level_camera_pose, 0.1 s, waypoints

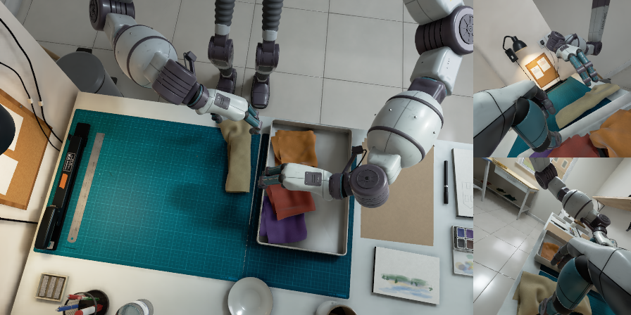R 5 945 395, 14 99 -4, 96 -14 -24, 85, tips 21 6 153, 30 110 155, 5 111 154. L 117 942 216, -43 90 5, 89 44 -10, 43, tips 21 -26 153, 30 -89 155, 6 -90 155. Base. Camera 1038, 1 96 29, 100 -1 0
R501736349514599496596486476085t500500500i500500500m500500500 L529736304457590505589544490043t500500500i500500500m500500500 B500500500

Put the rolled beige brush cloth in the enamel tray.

Ri499500500 L524733308465593504593536490048t500504500i500496500m500496500 B501500500
